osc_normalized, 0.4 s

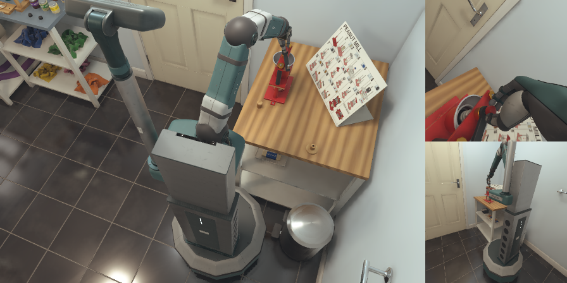R 646 -145 1047, 1 -21 -98, 100 2 1, 15, tips 15 30 124, 23 59 125, 6 59 125. Base. Camera -506 -250 2125, 47 21 -86, 32 -95 -6

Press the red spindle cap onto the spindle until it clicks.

[0.000, 0.000, 0.000, 0.000, 0.000, 0.000, 0.99, 0.000, 0.014, -0.006, 0.003, -0.007, -0.007, 0.002, -0.010, -0.004, 0.000, 0.000, 0.000]
